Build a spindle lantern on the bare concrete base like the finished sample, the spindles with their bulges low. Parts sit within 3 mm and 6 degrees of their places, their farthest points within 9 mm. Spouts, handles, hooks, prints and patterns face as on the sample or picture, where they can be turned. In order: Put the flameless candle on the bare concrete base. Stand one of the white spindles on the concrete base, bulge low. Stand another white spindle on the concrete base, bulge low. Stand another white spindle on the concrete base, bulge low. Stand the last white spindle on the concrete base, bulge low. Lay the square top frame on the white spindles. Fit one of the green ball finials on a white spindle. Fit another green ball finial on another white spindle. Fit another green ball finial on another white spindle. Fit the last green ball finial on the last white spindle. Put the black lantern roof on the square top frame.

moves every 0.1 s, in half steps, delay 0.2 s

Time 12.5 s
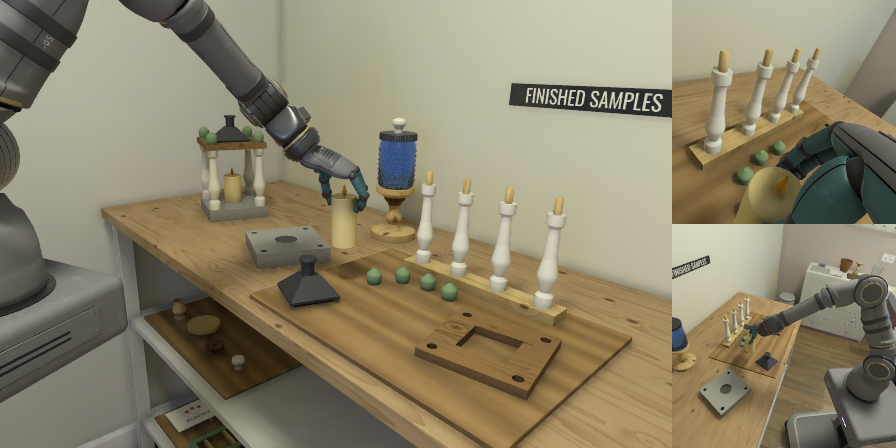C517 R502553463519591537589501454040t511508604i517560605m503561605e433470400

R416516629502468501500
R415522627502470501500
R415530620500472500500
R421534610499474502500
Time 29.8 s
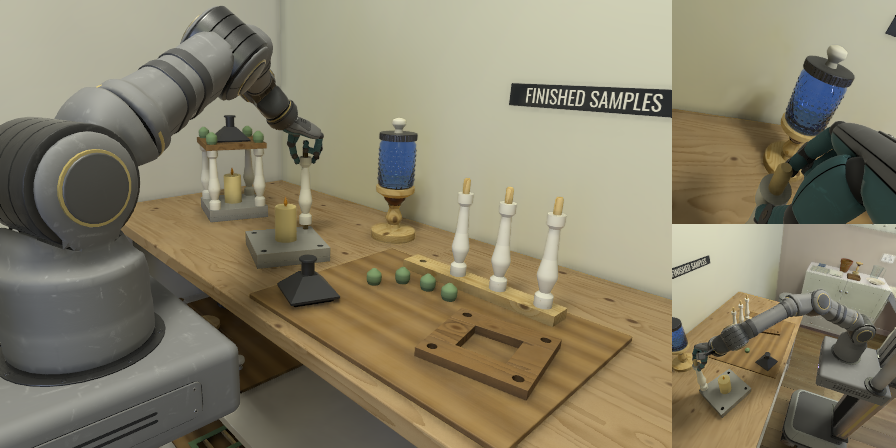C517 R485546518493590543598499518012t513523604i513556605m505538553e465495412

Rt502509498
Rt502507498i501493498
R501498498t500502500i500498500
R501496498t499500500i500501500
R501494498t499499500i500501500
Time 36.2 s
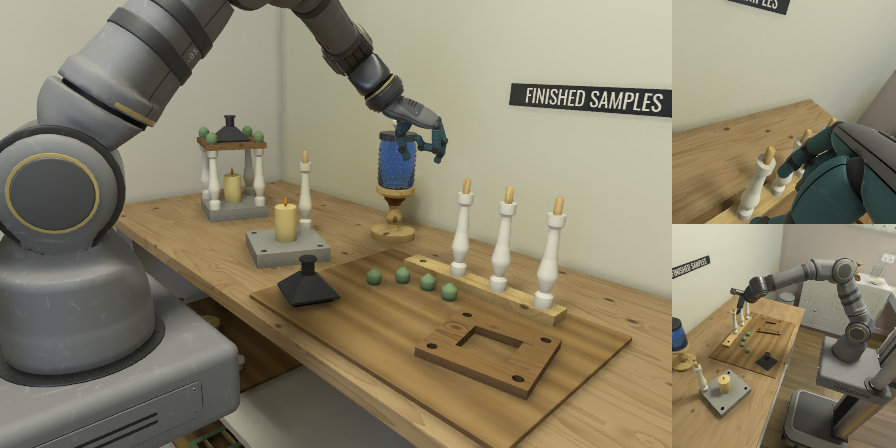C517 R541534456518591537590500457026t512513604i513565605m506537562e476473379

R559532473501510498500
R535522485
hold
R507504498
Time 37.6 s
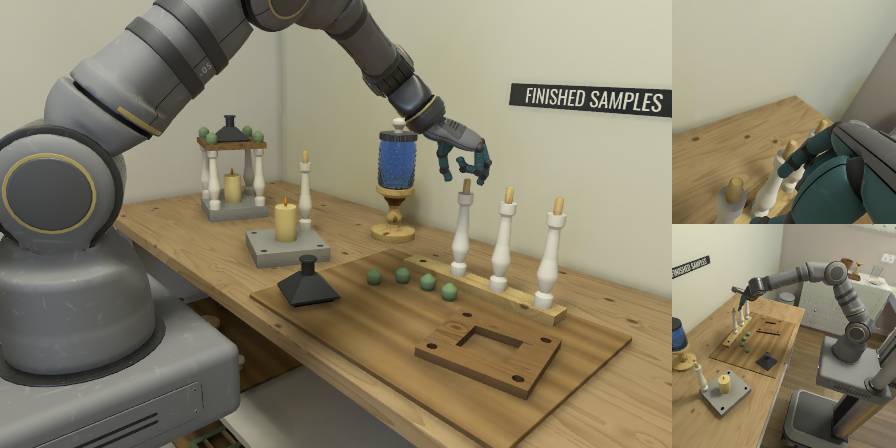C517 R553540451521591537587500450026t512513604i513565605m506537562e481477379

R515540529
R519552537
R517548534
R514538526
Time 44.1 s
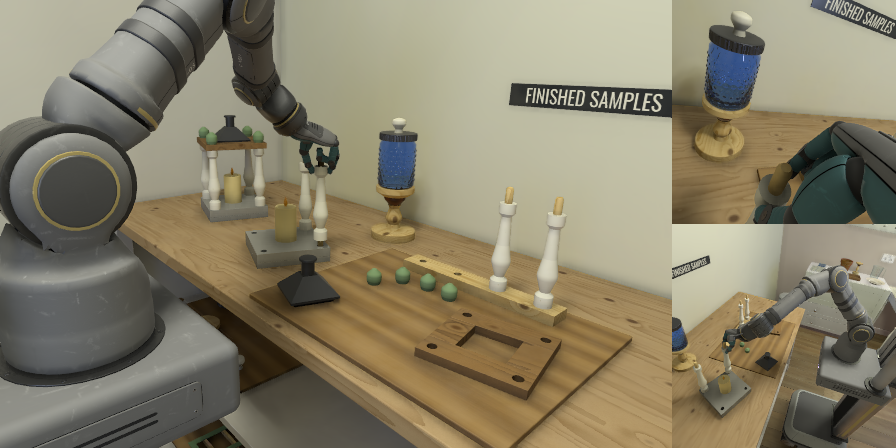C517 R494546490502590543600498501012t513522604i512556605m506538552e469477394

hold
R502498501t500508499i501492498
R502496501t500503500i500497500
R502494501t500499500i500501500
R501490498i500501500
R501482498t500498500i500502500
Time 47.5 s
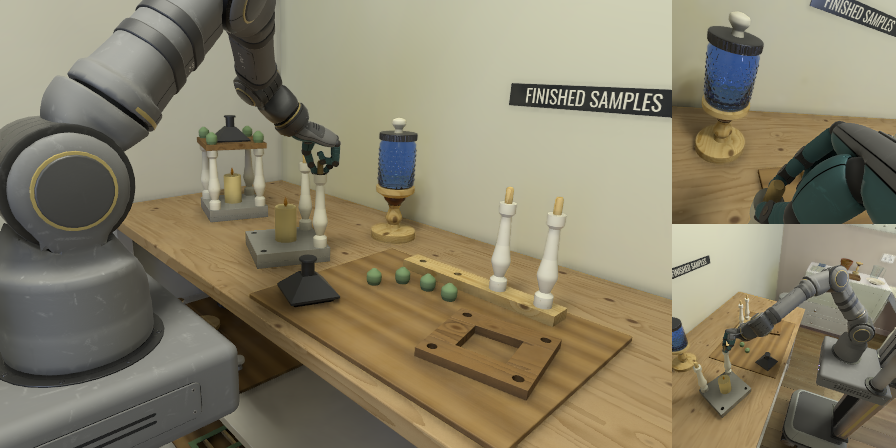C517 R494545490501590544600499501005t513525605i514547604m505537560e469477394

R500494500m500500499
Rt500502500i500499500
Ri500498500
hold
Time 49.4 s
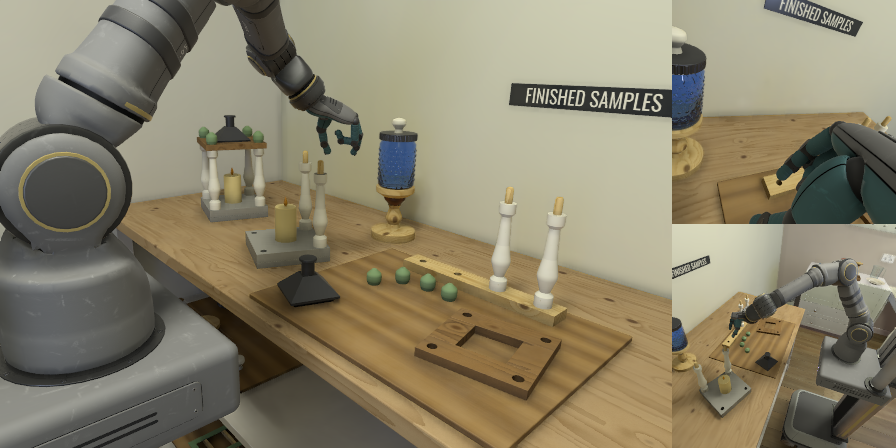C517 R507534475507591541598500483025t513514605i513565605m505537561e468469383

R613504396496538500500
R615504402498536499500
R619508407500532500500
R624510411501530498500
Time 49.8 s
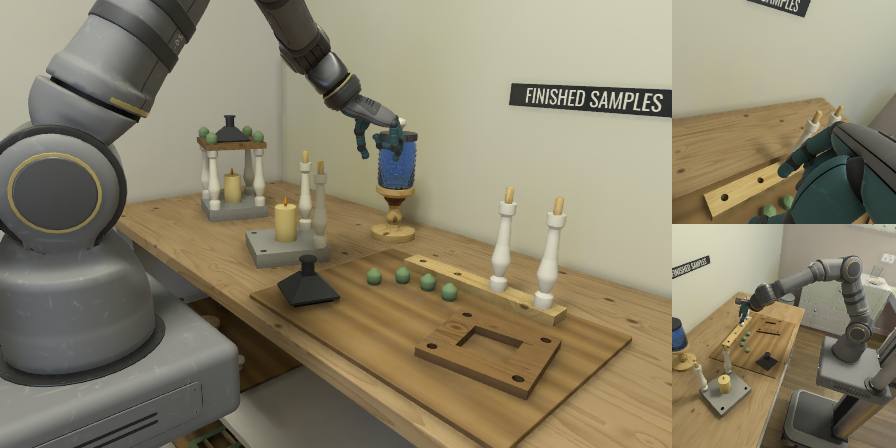C517 R524534459514592536593500463026t513513605i513566605m505537562e470468378

R627514417501530498500
R629516422503528499500
R626522429503526497500
R620526440503524497500
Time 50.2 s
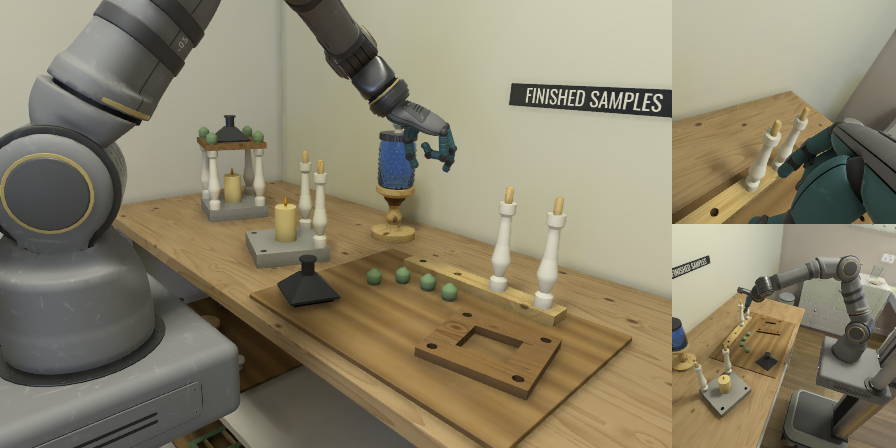C517 R543535446520592534585500448026t513513605i513566605m505537562e475471376

R598524455503518497500
R572522471503514497500
R542514484
R522506493501504498500
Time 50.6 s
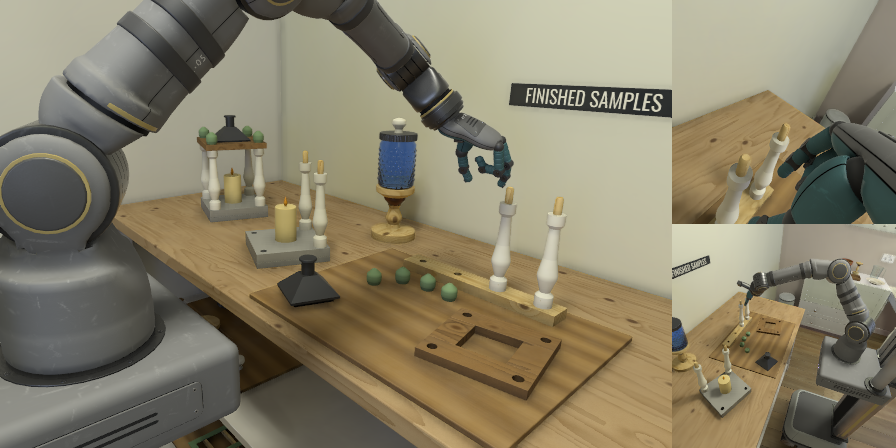C517 R561539438525591533578501438026t513513605i513566605m505537562e482477376

R508502496
hold
hold
hold
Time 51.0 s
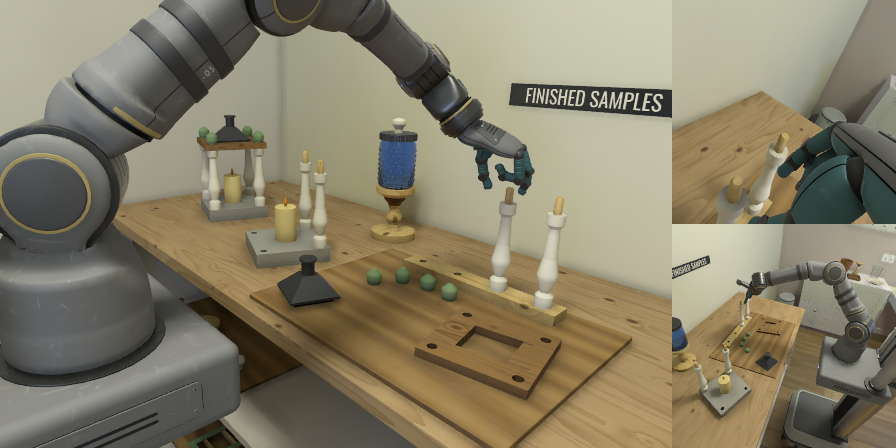C517 R565540436527591533577500436026t513513605i513566605m505537562e483478377

R506510507
R512522515
R520540527
R524550532
R523548530
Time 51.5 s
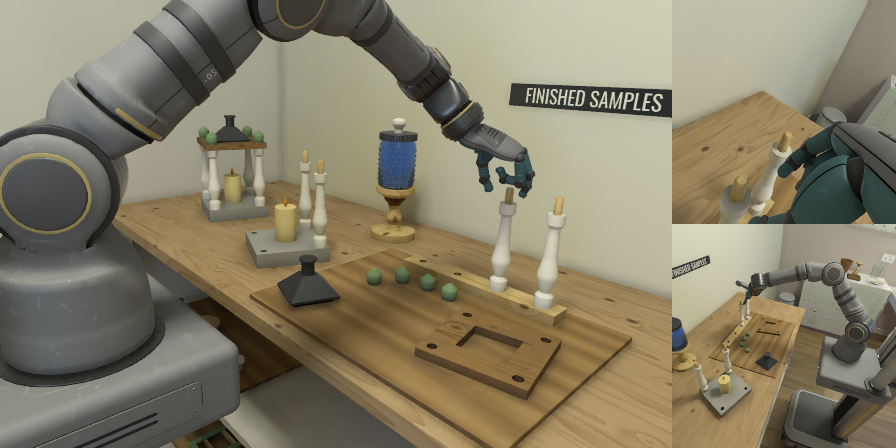C517 R566543438527591533577500436026t513513605i513566605m505537562e485481378

R517536523
R510520512
hold
hold
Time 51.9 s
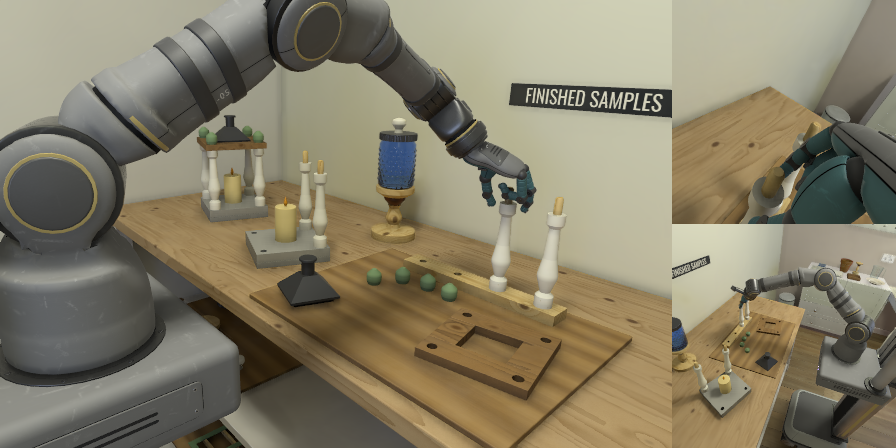C517 R569549442527591532577500436026t513513605i513566605m505537562e488487382

hold
R500500500
hold
Rt500503500i500497500
Rt500509500i500492500
Rt500507500
Rt500505499i500496499m500500499
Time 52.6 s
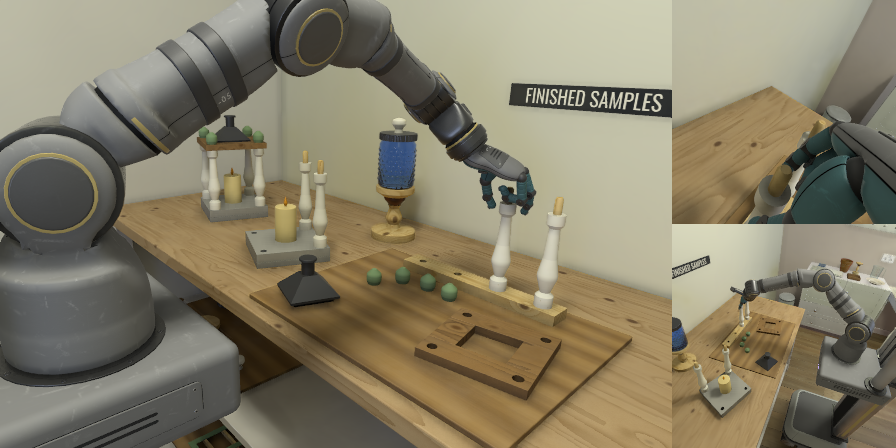C517 R569550443527591533577500436024t513514605i513564605m505537562e488487383

Rt500501500i500499500m500499500
Rt500504500i500496500
Rt500503500i500498500m500500501
Rt500504500i500496500
Rt500502500i500498500
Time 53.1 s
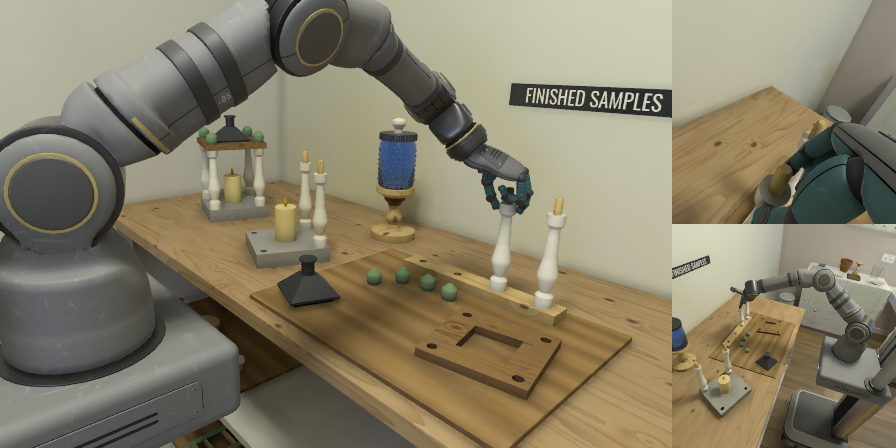C517 R569550443527591533577500436013t513521605i513557605m505536562e488487383

Rt500506499i500494499m500500498
Rt500510497i501490497m500500497
hold
Rt501512497i502489497m500500497
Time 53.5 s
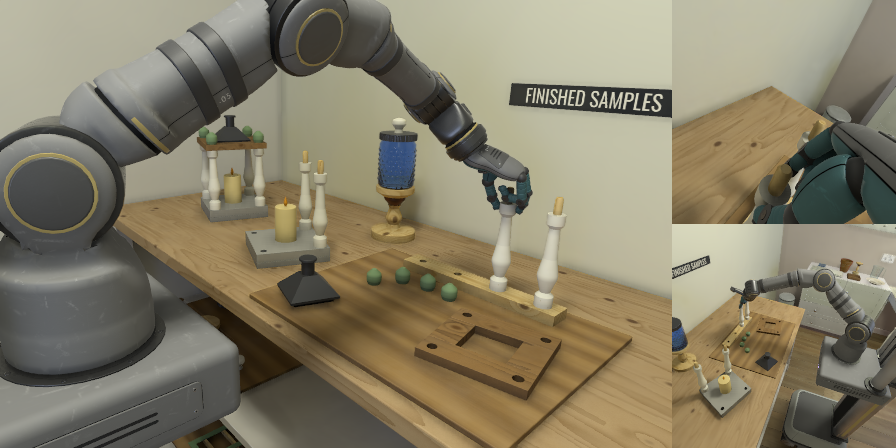C517 R569550443527591533577500436012t513522605i513556605m505537561e488487383

R501492498m500500497
R501484498
R501468498m500500497
R500458500
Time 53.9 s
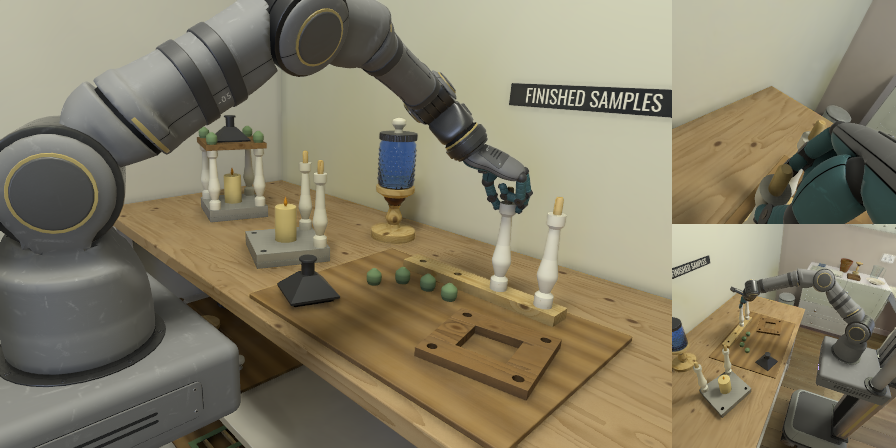C517 R569549442527591533577500436011t513523604i513556605m505537558e488487383

R500454500
R500460500m500500498
R500472500
hold
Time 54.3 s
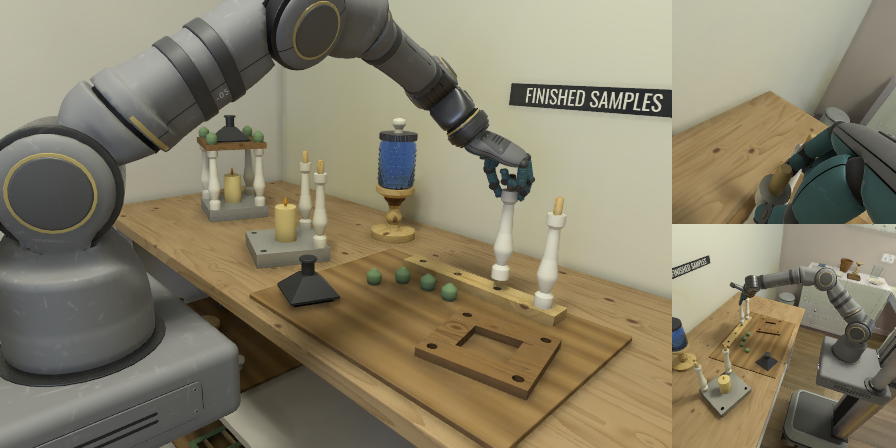C517 R569543443527591533577500436011t513523604i513556605m505537555e487485382

Rm500501498
hold
hold
R489492502498498499500
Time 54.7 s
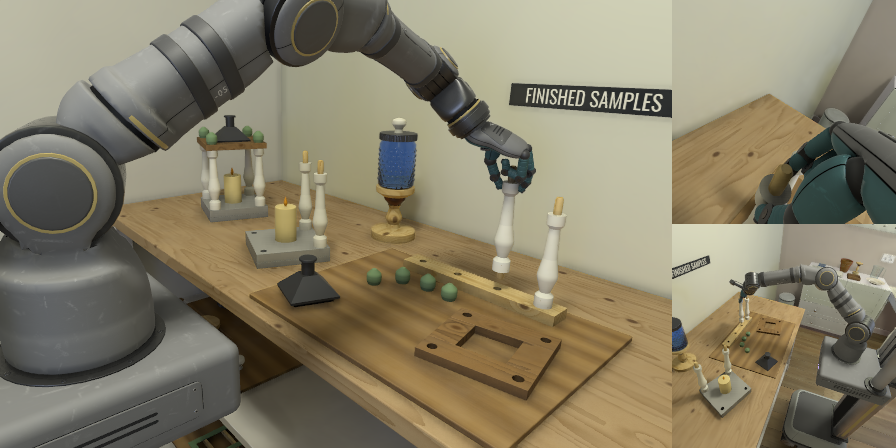C517 R569541443527591533577500436012t513523604i513556605m505538553e487485382

R471484509497494501500
R440474518494490504500
R411468529493484506500
R386464539491480507500
R372464542491478507500
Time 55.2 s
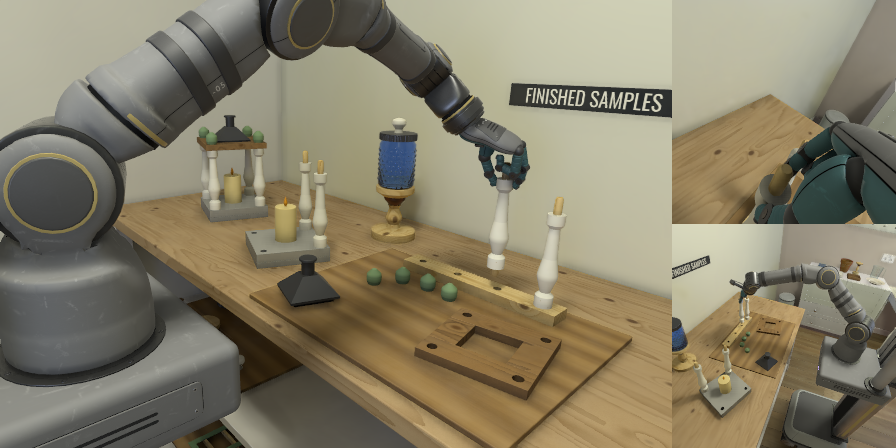C517 R564539444525591532579500438012t513523604i513556605m505538553e484481381

R364466546491476507500
R364466546491476507500
R363466548492476505500
R362466550492476505500
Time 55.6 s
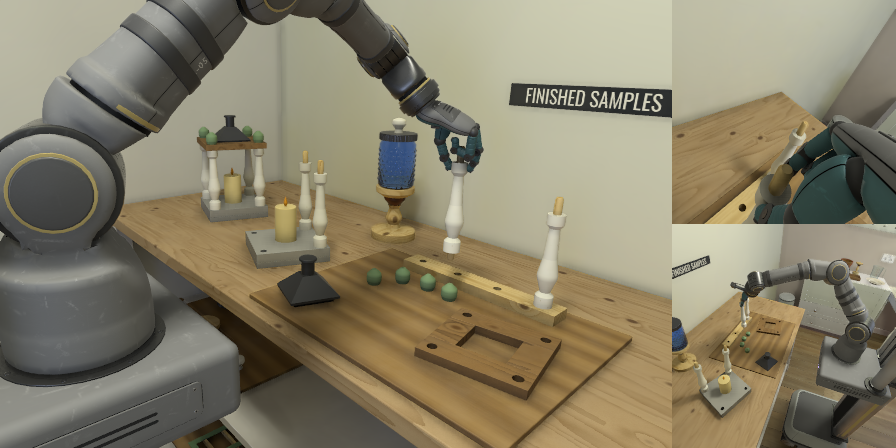C517 R544533451519593530586500448012t513523604i513556605m505538553e476473380

R362468551492476504500
R364468552494474504500
R363468554497474503500
R364468557497474503500
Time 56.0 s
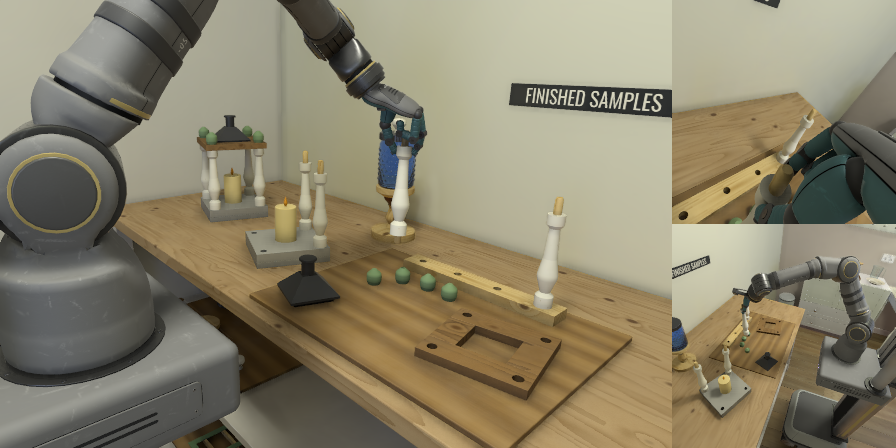C517 R523528458513595528591500460012t513523604i513556605m505538553e468468380

R365468559499474502500
R368472562499474502500
R371474568502474501500
R371480572502474501500
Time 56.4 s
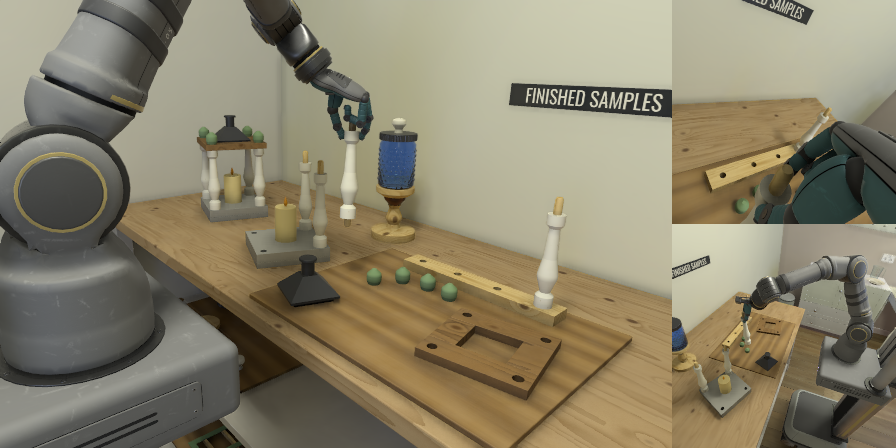C517 R501524467508596528596500473012t513523604i513556605m505538553e462466381

R376486578504474500500
R380494584506474500500
R386508590508472501500
R394522597510472502500
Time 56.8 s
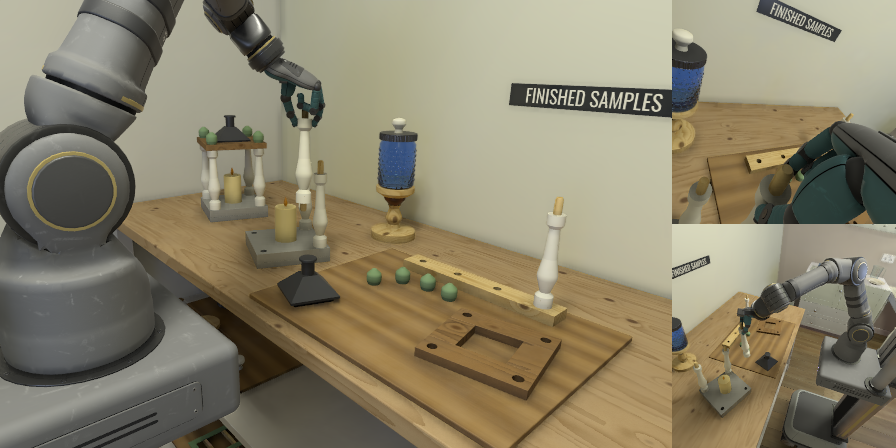C517 R481521478504595530599500486012t513523604i513556605m505538553e460468388

R408540600511472500500
R423554600511474500500
R443566592511474500500
R460570581510478502500
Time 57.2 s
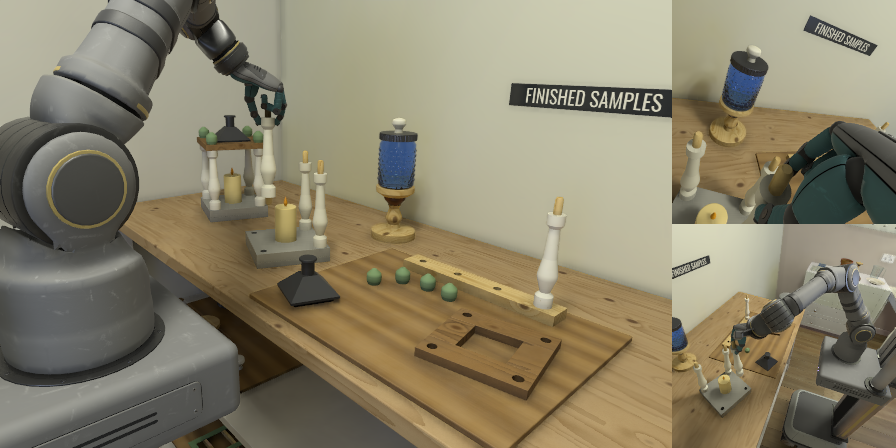C517 R465524492499594535600501501012t513523604i513556605m505538553e458475399

R475566563510480502500
R487558546508484501500
R495546530508488501500
R499538519t503511497
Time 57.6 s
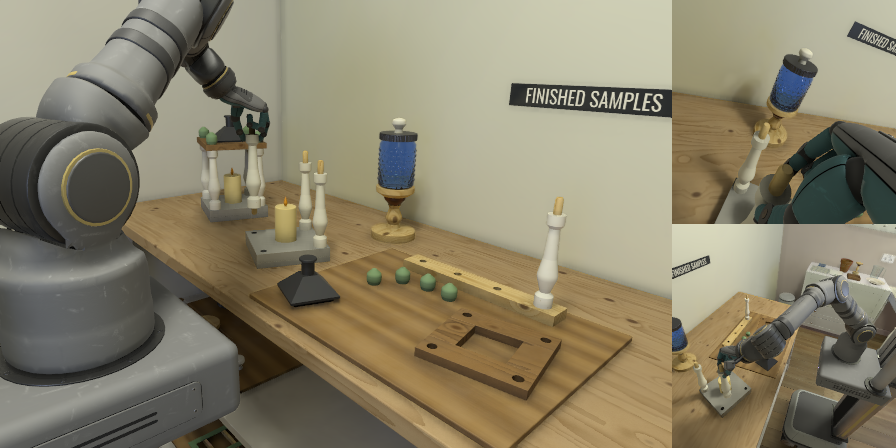C517 R458535505495592539599501513012t513523604i513556605m505538553e457482407

R500526511504494501500
R500518506
hold
Rt500511497
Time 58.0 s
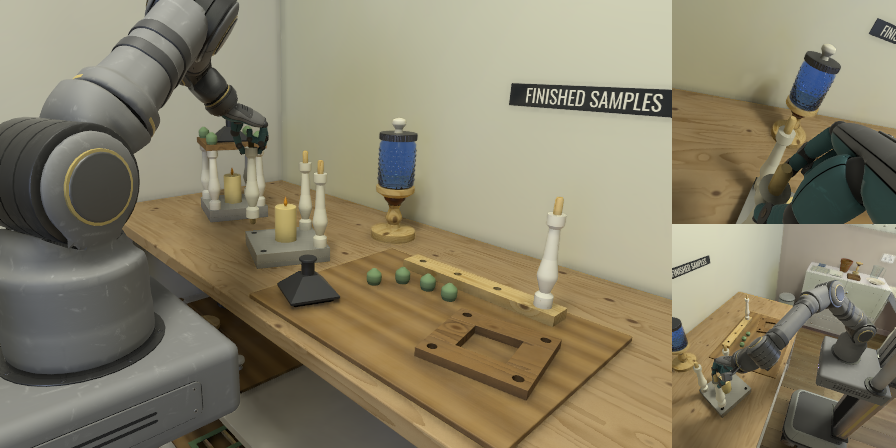C517 R457541508492591541599501517012t515523604i513556605m505538553e458484408

hold
hold
hold
hold
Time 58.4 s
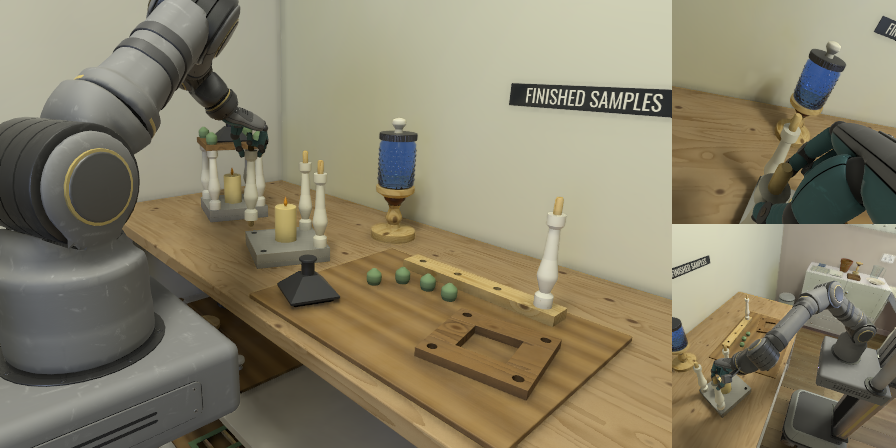C517 R457541509492591541598501518012t515523604i513556605m505538553e458485409

R503498497
hold
hold
hold
R503504499499500497500
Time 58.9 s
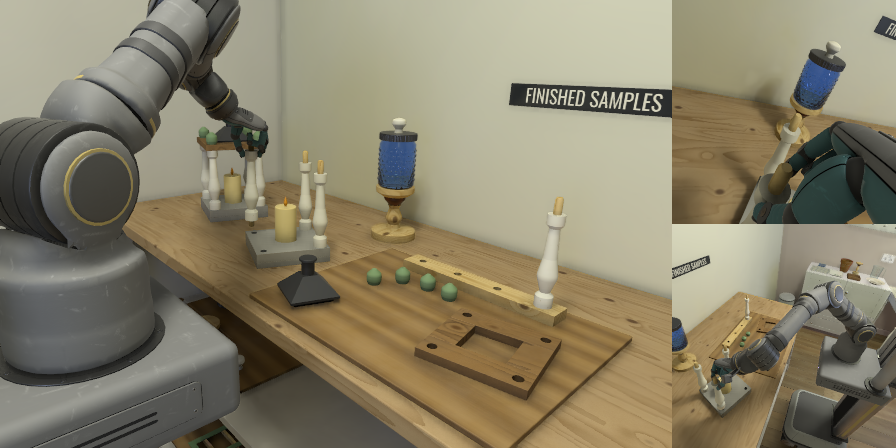C517 R457541509492591541598501518012t514523604i513556605m505538553e458484408

R503512499498500493500
R503520499
R503522499t499511497
R503520497
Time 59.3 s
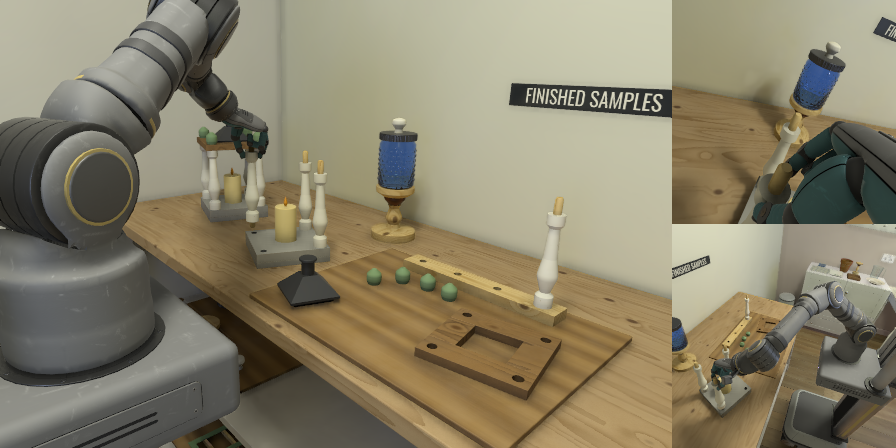C517 R457543509494591540598498518012t514523604i513556605m505538553e457485409

R501514498
hold
R501504498
hold
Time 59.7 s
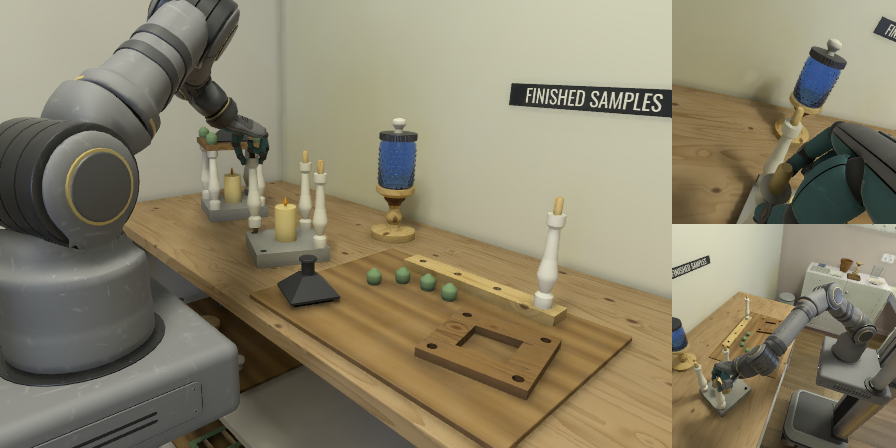C517 R457545509495591540598498518012t513523604i513556605m505538553e457486410

hold
R503500499
R503496499
R503490499
R501484498
R501482498
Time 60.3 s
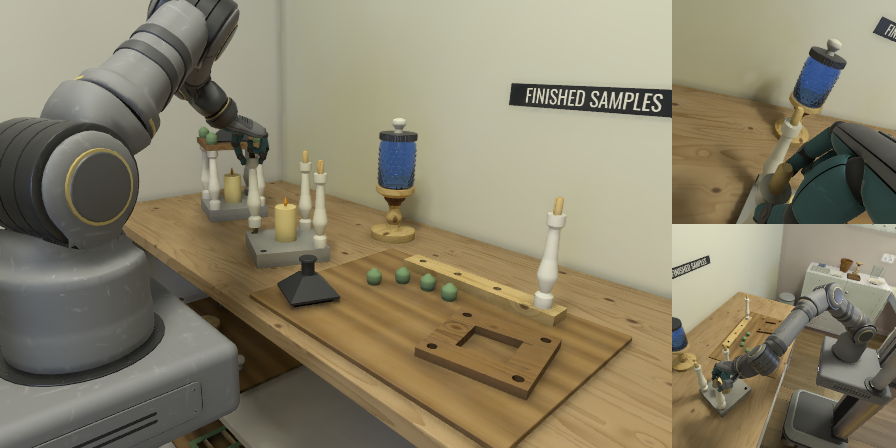C517 R457545509495591540598498518012t513523604i513556605m505538553e457486409

R501484498
hold
hold
hold
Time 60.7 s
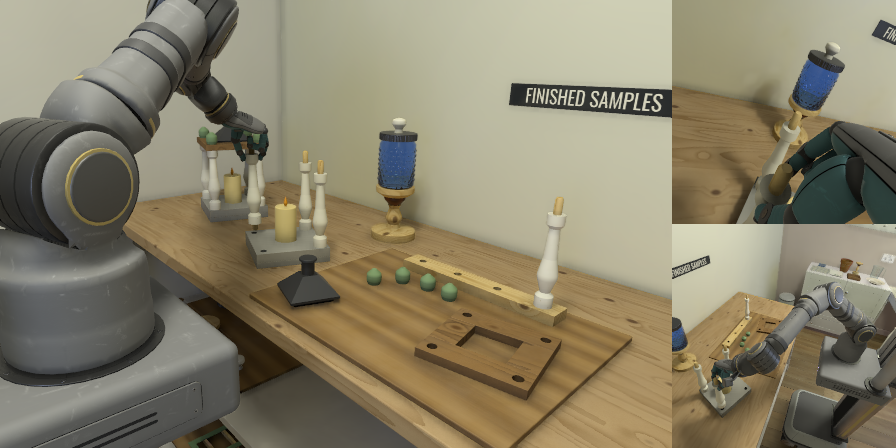C517 R457543509495591540598498518012t513523604i513556605m505538553e457485409

hold
R502500501501500503500
R500504500
R500510500500500504500
R501516498
R503516499
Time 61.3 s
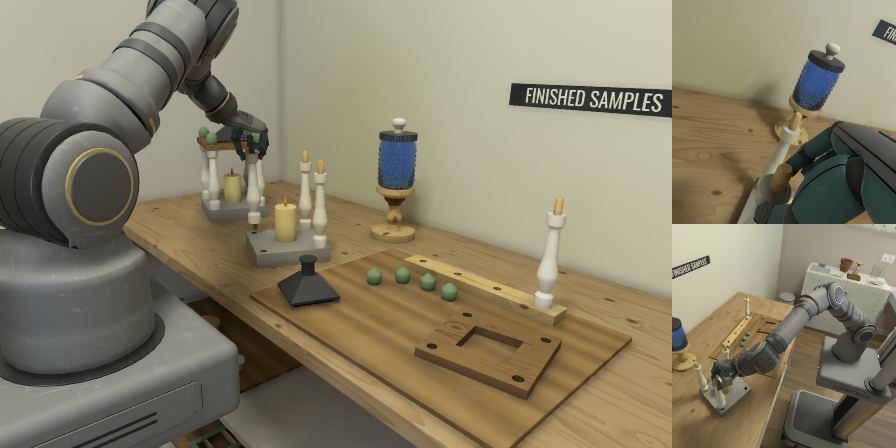C517 R457543509494591541598499518012t513523604i513556605m505538553e457485409

R503514499
hold
hold
hold
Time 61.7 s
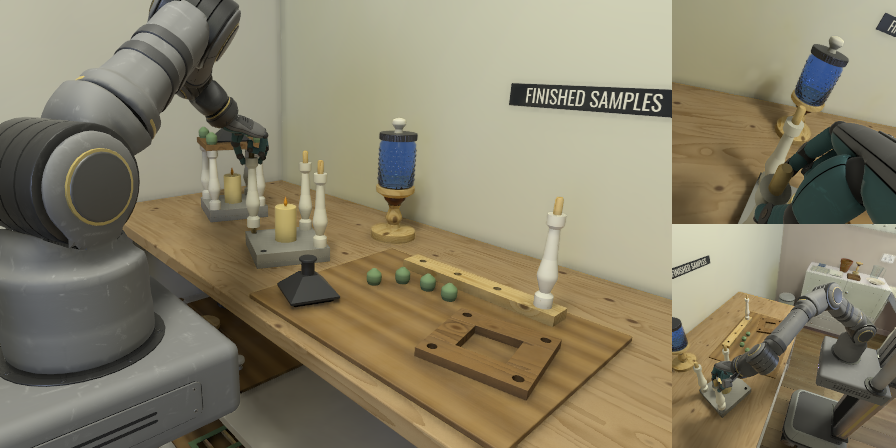C517 R457546509493591540598500518012t513523604i513556605m505538553e458486410

R501498498t501508498i501492498
R501496498t500503500i500497500
R503492499t500499500i500501500
R503488499t500499500i500501500
R503480499t500498500i500502500
R504474500
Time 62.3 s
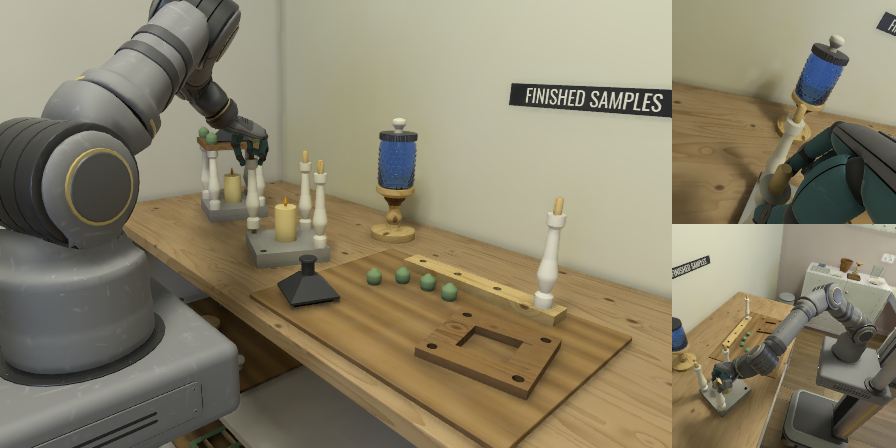C517 R457545509493591540598500518014t513522605i513558605m505538553e457486409

R504474500
R506478500t500498500m500500501
R504484500m500499505
Rm500498506
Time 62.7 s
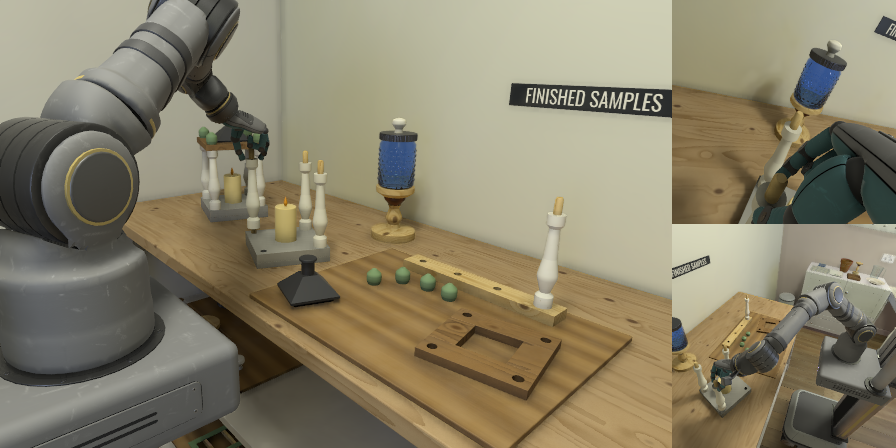C517 R457542509493591540598500518016t513520605i513559605m505538553e457485409

Ri500501500m500499506
Rm500500505
R503498499502500501500
Rm500500503
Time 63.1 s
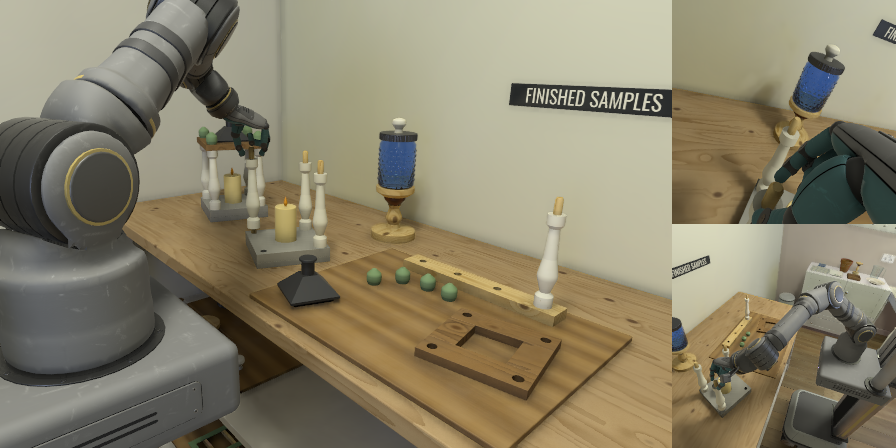C517 R457541509493591540598500518017t513519605i513560605m505536559e457485409

hold
Rm500500501
R501500498t500503500i500497500
R501502496t500505500i500492500
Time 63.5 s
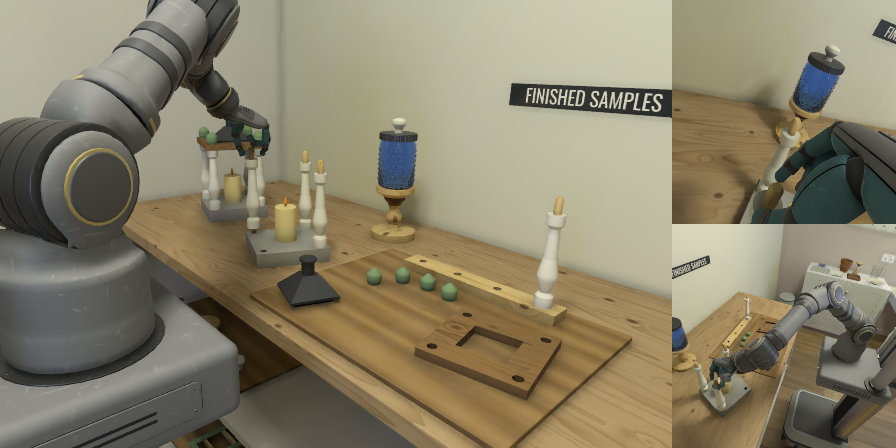C517 R458541509493591541598500518017t513519605i513560605m505536562e457485409

R501506496t500505500i500495500
R503506497t500505500i500495500
R503506497t500504500i500495500
R503504499t500504500
R503504499t500502499i500497499
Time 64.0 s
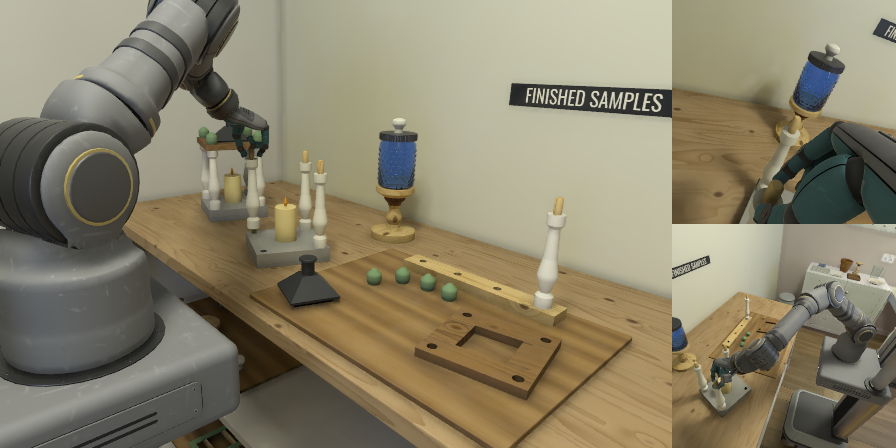C517 R458541509493591541598500518008t513524605i513554606m505536562e458485409

R501506498t500503499i500497499m500500498
R501512498t500501500m500501500
R501520498498500499500t500503500i501496500m500500499
R501530498m500500499
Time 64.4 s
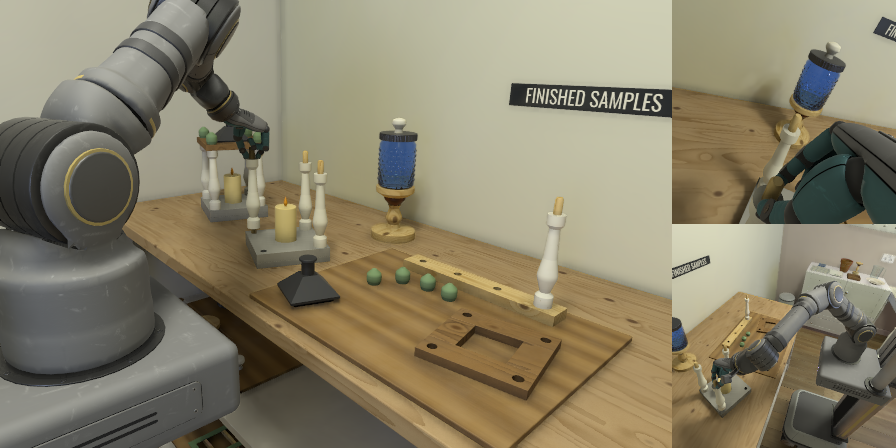C517 R458542509493591541598500518005t513527604i513551605m506536562e458485409

R501536498i500497499m500500498
R501538498
R501532498t499502499i500498499
R501524498
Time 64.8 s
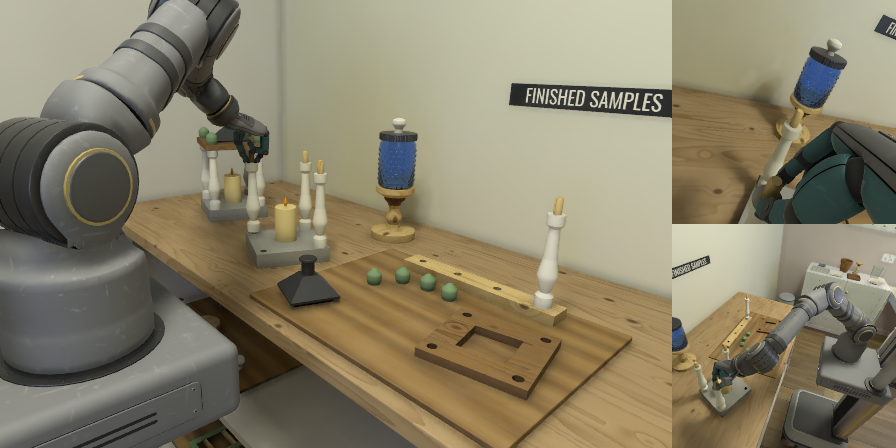C517 R458545509493591541598499518005t514526605i514550605m506537560e458486409

R500512500t499503499
R499502502m500500499
R499496502
R499492502
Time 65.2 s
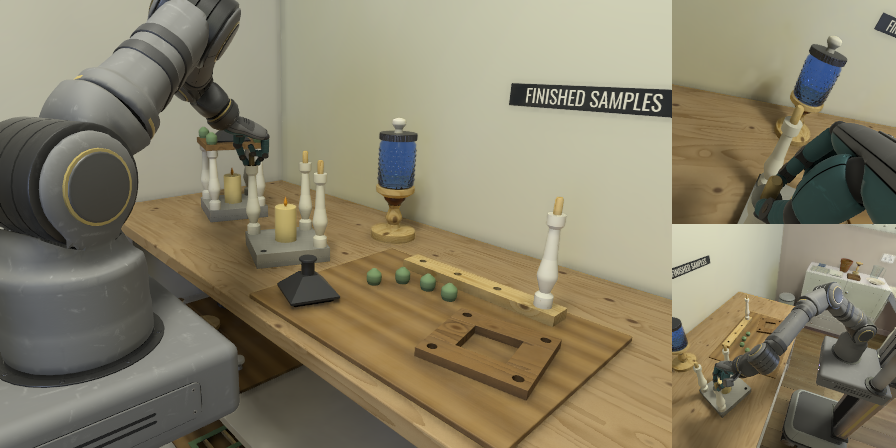C517 R458546508494591541598499518005t515526604i514550605m506537560e458486409

R500492500
hold
Ri500497499
hold
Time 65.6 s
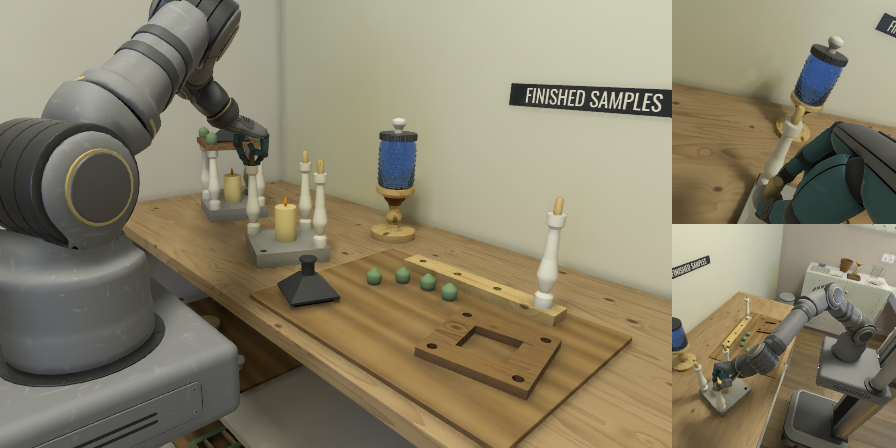C517 R457545509493591540598499518005t513527604i513550605m506537559e457486409

hold
R503494499t500501500
R503488499i500499500
R502474494t500499500i500501500
R507462488500502500500t500499500i500502500
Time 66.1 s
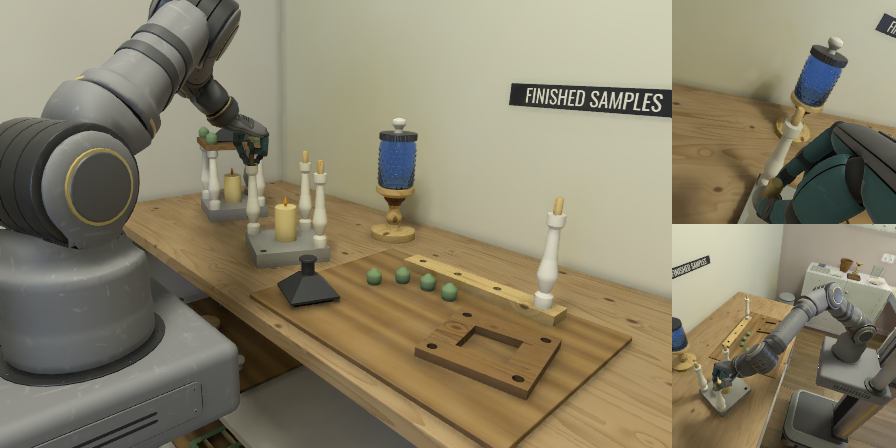C517 R457545509493591540598500518004t513527604i513549605m506537559e457485409

R519450471500506500500t500498500i500503500
R537444452500510500500t500497500i500504500
R560452428497518501500t500491500i499510500m500500502
R582462411496524500500t500487500i499514500e527450431
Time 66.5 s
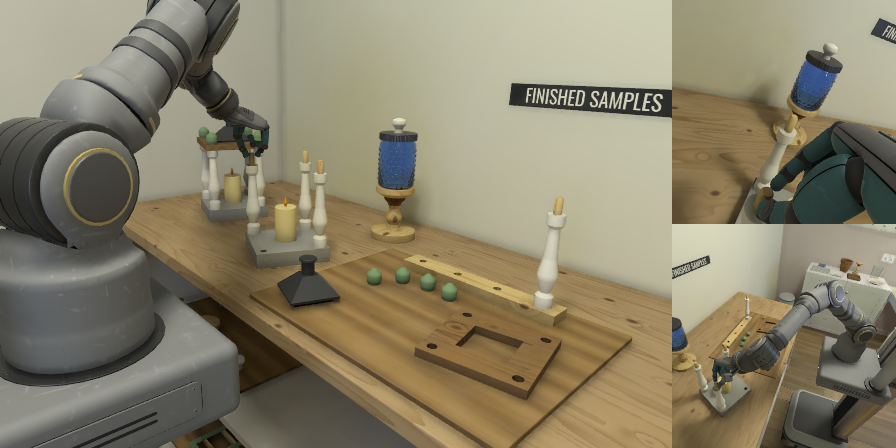C517 R459539507494591541599499516006t513526604i513551605m506537559e458481406

R597474399496528500500t500490500
R607482394496528500500i500507500m500500502
R611486394496530500500
R613488395496530500500
